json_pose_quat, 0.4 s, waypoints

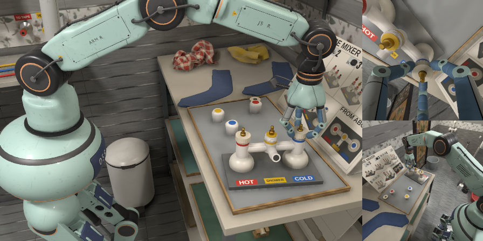R 646 -89 132, 0 1 -100, 94 35 0, 33, tips 0 -24 146, 21 11 146, -22 13 146. Base. Camera 366 -806 645, -4 84 -54, 100 1 -6
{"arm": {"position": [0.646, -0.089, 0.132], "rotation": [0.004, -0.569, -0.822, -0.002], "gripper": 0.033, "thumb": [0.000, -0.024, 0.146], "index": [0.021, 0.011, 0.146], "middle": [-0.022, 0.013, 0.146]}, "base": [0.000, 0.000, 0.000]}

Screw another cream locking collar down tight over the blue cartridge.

{"arm": {"position": [0.646, -0.091, 0.133], "rotation": [0.003, -0.870, -0.493, -0.001], "gripper": 0.019, "thumb": [0.000, -0.006, 0.138], "index": [-0.004, 0.001, 0.133], "middle": [-0.001, -0.003, 0.134]}}
